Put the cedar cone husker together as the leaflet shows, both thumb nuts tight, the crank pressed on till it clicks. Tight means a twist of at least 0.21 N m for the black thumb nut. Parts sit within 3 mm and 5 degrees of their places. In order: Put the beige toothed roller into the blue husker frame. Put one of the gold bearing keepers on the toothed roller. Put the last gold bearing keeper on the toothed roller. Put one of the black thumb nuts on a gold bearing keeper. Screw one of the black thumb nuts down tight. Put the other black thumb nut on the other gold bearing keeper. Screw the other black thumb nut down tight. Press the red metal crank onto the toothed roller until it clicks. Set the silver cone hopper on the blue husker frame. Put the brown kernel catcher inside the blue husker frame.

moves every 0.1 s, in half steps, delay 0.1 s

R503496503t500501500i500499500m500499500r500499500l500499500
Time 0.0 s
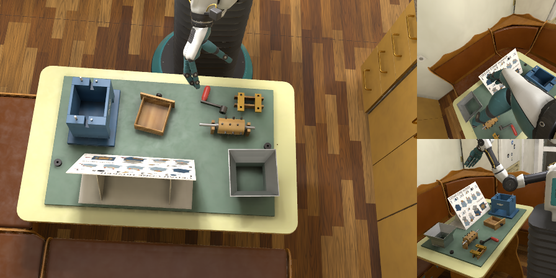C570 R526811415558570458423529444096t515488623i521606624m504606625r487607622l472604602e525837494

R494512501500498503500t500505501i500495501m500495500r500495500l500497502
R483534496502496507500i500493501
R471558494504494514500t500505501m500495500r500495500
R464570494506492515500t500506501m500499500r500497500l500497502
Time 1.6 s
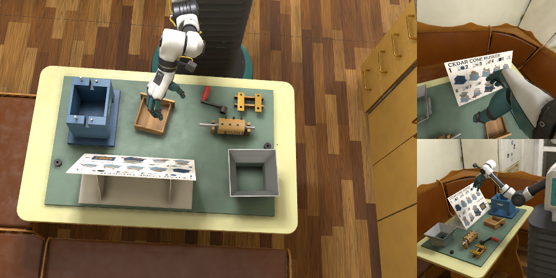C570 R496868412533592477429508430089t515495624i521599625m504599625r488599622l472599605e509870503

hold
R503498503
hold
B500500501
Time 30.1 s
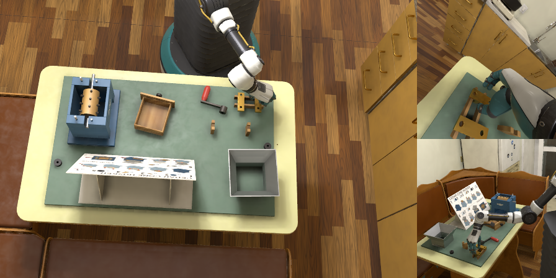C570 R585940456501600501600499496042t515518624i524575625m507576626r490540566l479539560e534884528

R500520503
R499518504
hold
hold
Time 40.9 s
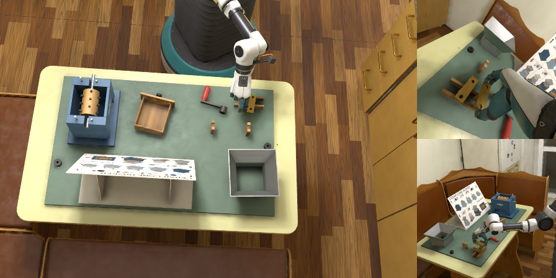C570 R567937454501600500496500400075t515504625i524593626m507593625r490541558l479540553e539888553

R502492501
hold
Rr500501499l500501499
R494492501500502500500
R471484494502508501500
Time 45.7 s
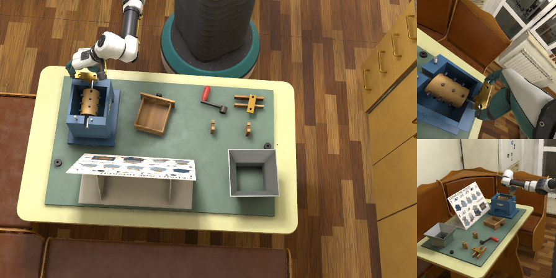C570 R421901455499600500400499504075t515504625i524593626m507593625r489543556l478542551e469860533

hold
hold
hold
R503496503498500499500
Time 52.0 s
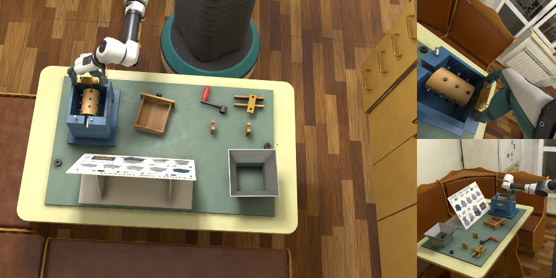C570 R421910455500600499400500504092t515494624i524602625m506602625r490541558l478542552e471862533

Rl501498504
Rr500500502l500500503
R502494504m500497500l500500502
R502476504m500495500r500500502l500500502
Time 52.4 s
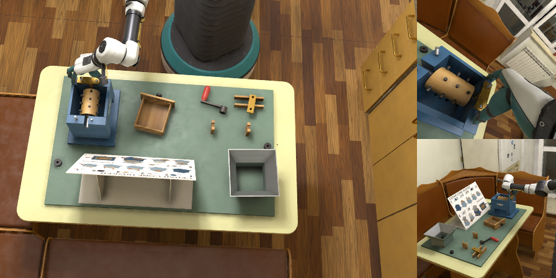C570 R421910455500600499400500504096t514492624i524602625m507607625r490541562l478539558e471862533

R503458503r500500502
R514440496500494503500r500500502l501500501
R531434484501484506500r500500502
R558440473501474508500
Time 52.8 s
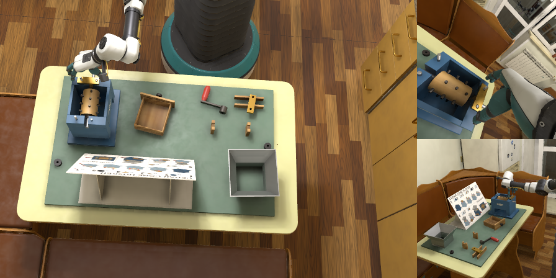C570 R423902454499600499400499501095t514492624i524602625m506602625r490541565l478539559e469861534

R582458469502470510500
R602480469502468507500
R611494471502470504500
R613508478502472501500
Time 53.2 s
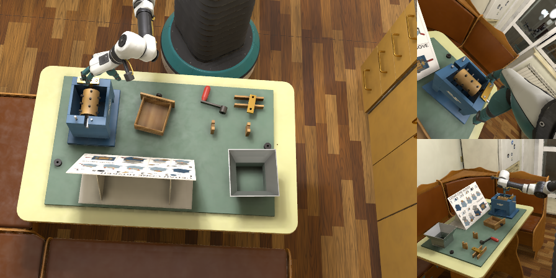C570 R439895447494600499402494480095t514492624i524602625m506602625r490541566l479539559e474864533

R613512481502474501500
R614518487500474500500
R613518488500474500500
R613520491500474500500
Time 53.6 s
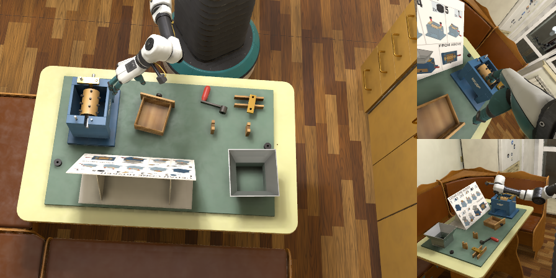C570 R462899443493600499408493462095t514492624i524602625m506602625r490541566l479539559e485871532

R614520492498476499500
R612522495500476497500
R614524500500476497500
R612524501501476498500
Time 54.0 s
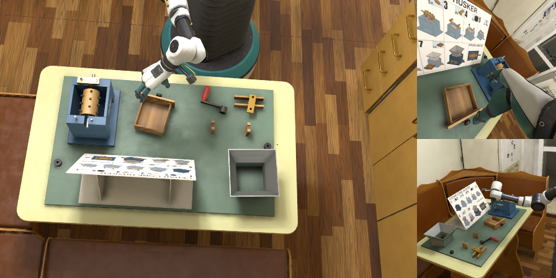C570 R485904442494600498415494447095t514492624i524602625m506602625r490541566l479539559e498877534

R613524504500476497500
R614524505500476497500
R610524507500478497500
R611524510501476498500
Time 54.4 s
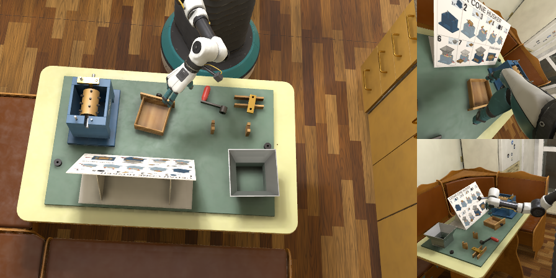C570 R510910442496600497426495432095t514492624i524602625m506602625r490541566l479539559e515882537

R612524511501476498500
R614524512503476497500
R612524514501476496500
R611522515500474497500
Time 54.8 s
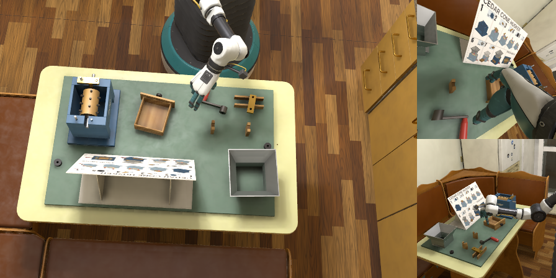C570 R530915444498600499437497422095t514492624i524602625m506602625r490541566l479539559e525883540

R610524517500474497500
R611524518501472498500
R610526520503472497500
R607528520501472496500
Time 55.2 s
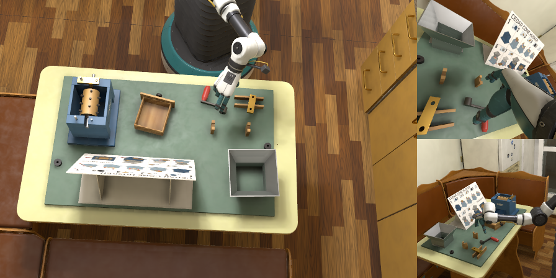C570 R555921447499600499455499411095t514492624i524602625m506602625r490541566l479539559e539882545

R603528519500472497500
R595528520501470498500
R581524517500470500500
R554532513498478499500
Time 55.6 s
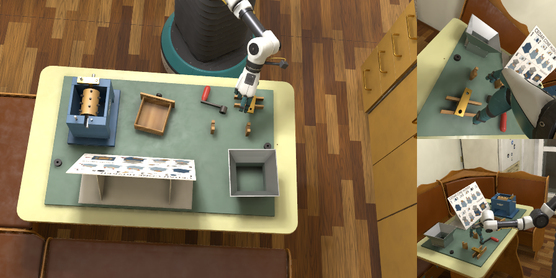C570 R574928451500600500474500403095t514492624i524602625m507602625r490541566l479539559e547880548

R529540508498488499500
R507532503
hold
hold
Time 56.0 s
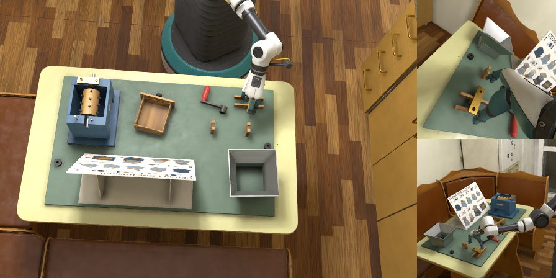C570 R578934451500600500479500402095t514492624i524602625m507602625r490541566l479539559e548879548

hold
hold
hold
R500496503
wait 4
R502496501
R500498500
hold
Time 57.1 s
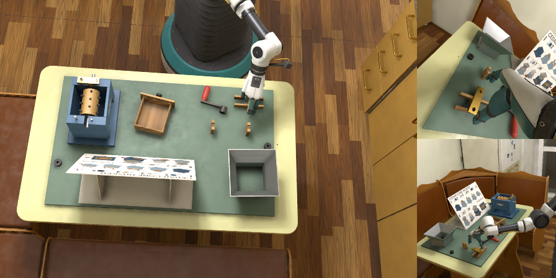C570 R578934451501600500479500402095t514492624i524602625m507602625r490541566l479539559e548879548

hold
hold
R501510506502498501500
R499526507
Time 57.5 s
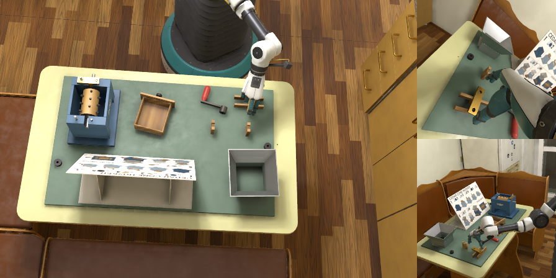C570 R578935451501600500480500402095t514492624i524602625m507602625r490541566l479539559e548879548

R499532507
R499528504
R500524503
R500520503
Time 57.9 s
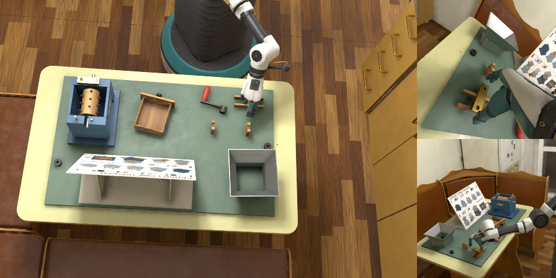C570 R578941452500600501480501402095t514492624i524602625m507602625r490541566l479539559e548879547

R500510503
R500502503
hold
hold
hold
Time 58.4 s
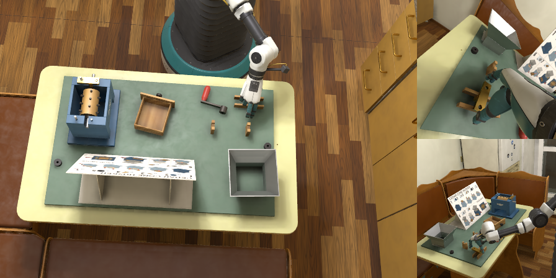C570 R578943452500600501480501402095t514492624i524602625m507602625r490541566l479539559e548879547

Rt501505500i500494500m500494500
hold
Rt500504500i500496500m500494500
Rt500504500i500495500m500494500
Rt500505500i500495500m500494500
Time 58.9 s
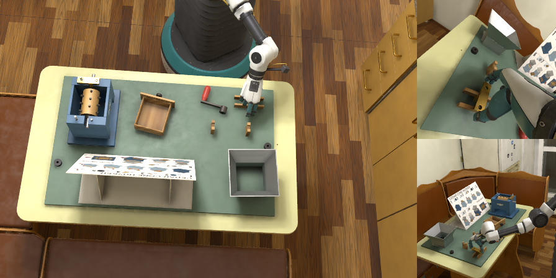C570 R578943452500600501480501402083t515497624i524596625m506595625r490541566l479539559e548879547

Rt500505500i500496500m500495500
Rt500501500i501500500m500499500
Rt500508501i500497500m500496500r500500499l500500499
Rt500517501i499492501m500492500r500500497l500500497
Rt501522500i499490500m500489499
R500492503r500500497l501501497
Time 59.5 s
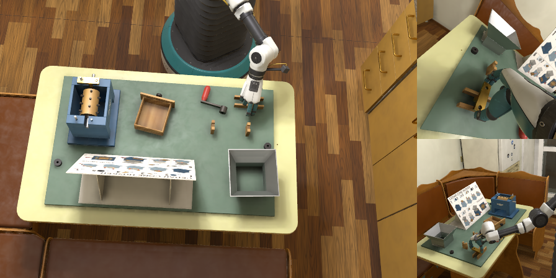C570 R578943452500600501480501402075t515501625i524591626m506591625r490540563l478539557e548879547

R500484503t501521500i499489500m500489499r500500497
R502474501l501501498
R502468501r500501497l500500498
R500472503500498500500t501517497i500489499m500489499l500500498
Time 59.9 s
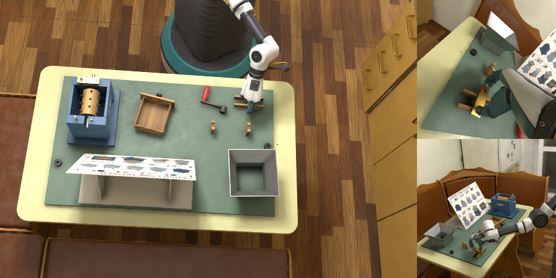C570 R578940452500600501480501402050t516517625i523582626m506583624r490541561l479540555e548879547

R500472503t500515496i500487498m500487498r500501497l500500498
R500476503t499499500i501497500m500498501r500499507l500499506
Rt499497502i501497501m500498502
Ri501498501m500498502
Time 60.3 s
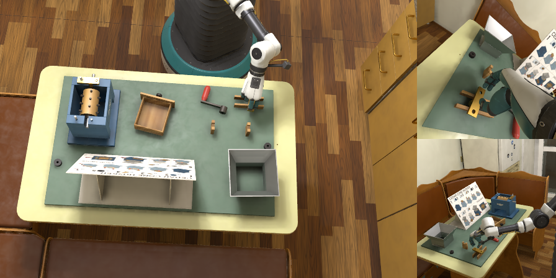C570 R578936452501600501481501402031t516527623i523573625m507574624r490540562l478539556e548880548

Rt500502500i500496500
Rt500504500i500495500m500495500
Rt500504500i500495500m500495500
Rt500503500i500495500m500495500
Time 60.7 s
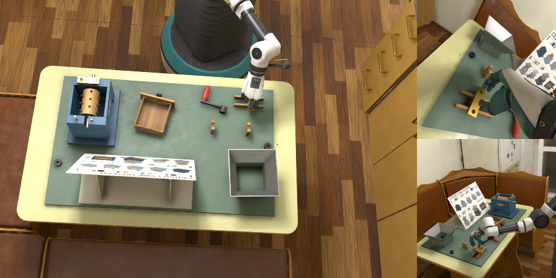C570 R578936452501600501481501402025t515528624i524568625m506569625r490540566l478539559e548880548

Rt500504500i500495500m500495500
Ri500495500m500495500
Rt500503500i500495500m500495500
Rt500504500i500495500m500495500
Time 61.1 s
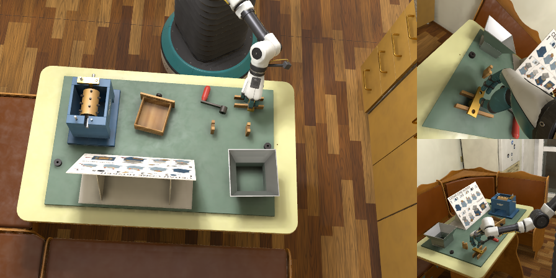C570 R578936452501600501481501402015t516532624i524562625m506562625r490540566l478539559e548880548

Rt499504500i500495500m500495500
Rt499504500i500495500m500495500
Rt500504500i500494500m500494500
Rm500497500
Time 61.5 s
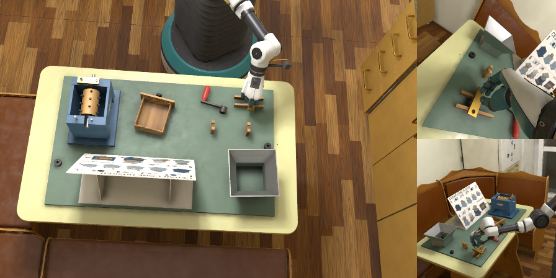C570 R578936452501600501481501402004t515537624i524555626m506556626r490540566l478539559e548880548

Rt500486500i500515500m500515500
R501496506t500473500i500528500m500524500
R502494507t500464500i501533500m500534500
R502494507t500467500i499531500m500534500
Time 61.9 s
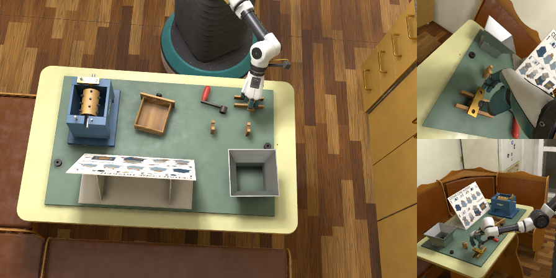C570 R578936452501600501481501402051t515513625i525579626m507579626r490540566l478539559e548880549

R502494507t500478499
Ri499512499
R502496507i500505499
R502496507499498502500
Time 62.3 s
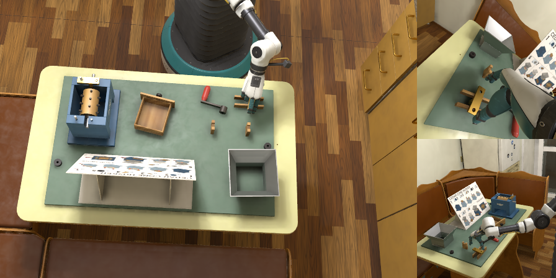C570 R578935453501600501481501402095t515492624i524601626m507602626r490540566l478539559e548880549

R502494507
R502494507
hold
R502496507
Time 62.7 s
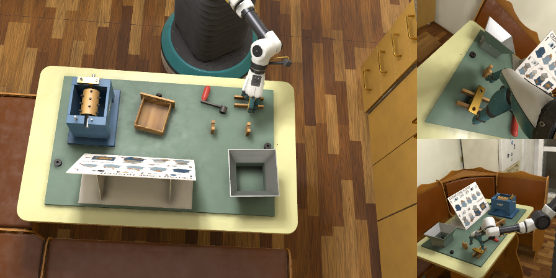C570 R578935454500600500482500402094t515491624i524600626m507602626r490540566l478539559e548881550

hold
R502496504498500499500
hold
hold
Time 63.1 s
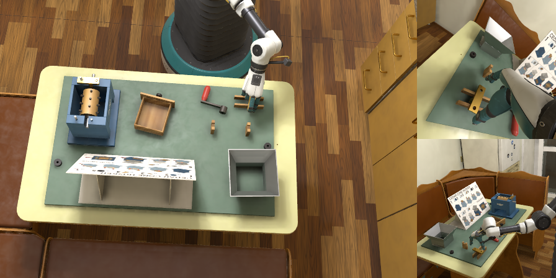C570 R579935454500600500482500402094t515491624i524600626m507602626r490540566l478539559e548882551

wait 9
R499510502
R499522502500502500500
R499528502
R502522501
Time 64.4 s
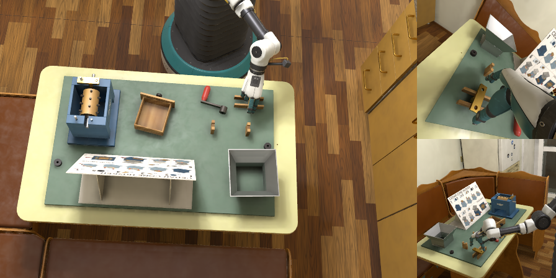C570 R578938454501600500481500402094t515491624i524600626m507602626r490540566l478539559e548882551

R500520503
R500518503
R500510503
R500502503
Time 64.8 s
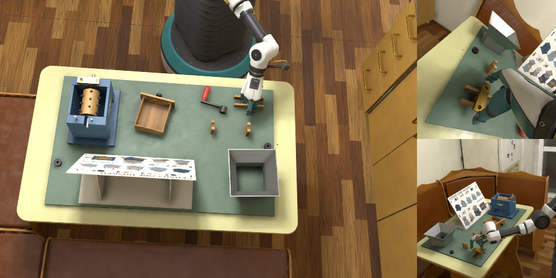C570 R578943454500600500481500402094t515491624i524600626m507602626r490540566l478539559e548881550

hold
hold
Rt500505500i500500499m500496499
Ri500500499
Rt500505500m500496500
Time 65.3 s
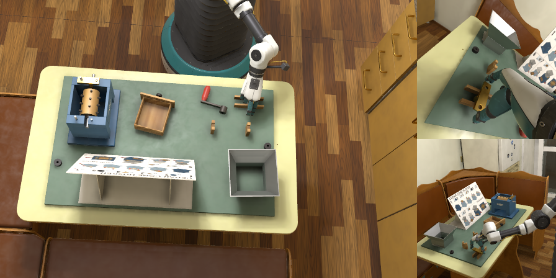C570 R578943454501600500481500402089t515494624i523597627m507599625r490540566l478539559e548881550

Rt500505500i500503498m500494500
Rt500505500
Rt500505500i500507498m500495500
Rt500502500i501508498m500495500
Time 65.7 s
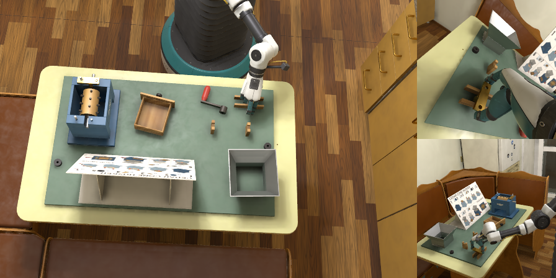C570 R578943454501600500481500402079t515500624i523596627m507594625r490540566l478539559e548881550

Rt500507501i500504499m500496500r500500499
Rt500515501i500497501m500493500r500500497l501500497
Rt501522500i500492502m500490500
R500492503t500520500r500500497
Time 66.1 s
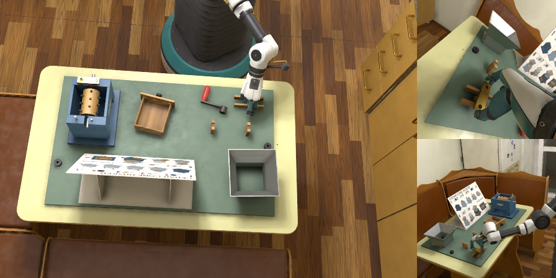C570 R578943454501600500481500402078t516503625i523598627m507593625r490540564l479539558e548881550

R502484501i500496501m500487499r500500497l501501498
R502476501m500485499l501501498
R502468501r500500497l500500498
R500466503l500500498
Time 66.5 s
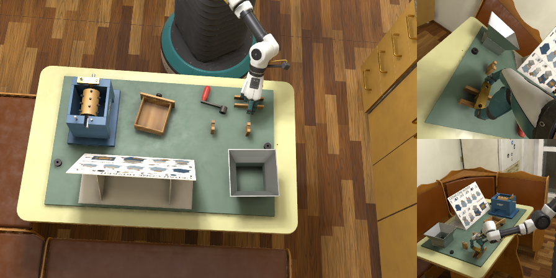C570 R578940454501600500481500402075t516505625i524596627m507594626r490540560l479540555e548881550

R500466503r500501497l500500498
R500472503
Rr500501498l500501498
hold
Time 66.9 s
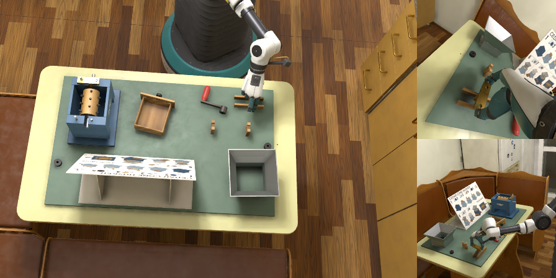C570 R578936454501600500481500402075t516505625i524596627m507594626r490541558l479540553e548882551

R503496503
Rt499518499r500501499l500501499
R497492500
R478480492499508502500
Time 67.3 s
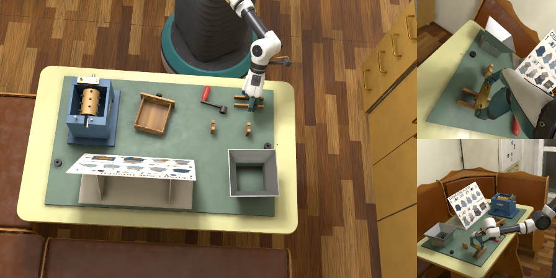C570 R578936454501600500481500402075t515505625i524596627m507594626r490542556l478542551e548882551

R454468483499514502500r499501499
R433458474500520500500
R422458473500524500500
R412454472499526502500
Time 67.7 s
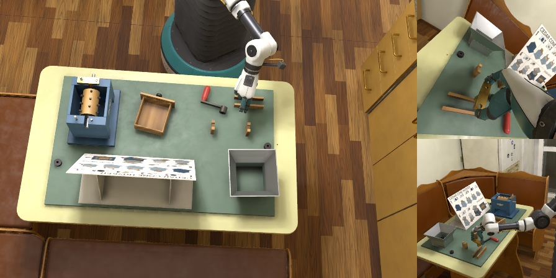C570 R568930450500600500471500404075t515505625i524596627m507594626r490543556l478542551e545882549

R408454474499526502500
R404454476499528502500
R402456477497528500500
R401454479497528500500
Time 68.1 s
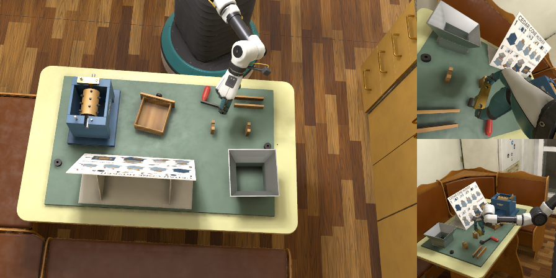C570 R550922444500600499453499412075t515505625i524596627m507594626r490543556l478542551e537882544

R403454483499526502500
R406454486499526502500
R409458488499524502500
R415460490497524500500
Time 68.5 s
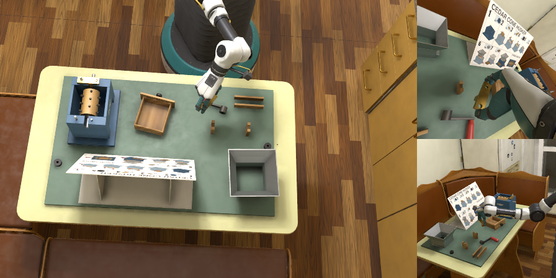C570 R530914440499600498438498422075t515505625i523596627m507594626r490543556l478542551e528881539

R431464493497520500500
R458476497
R484486500
hold
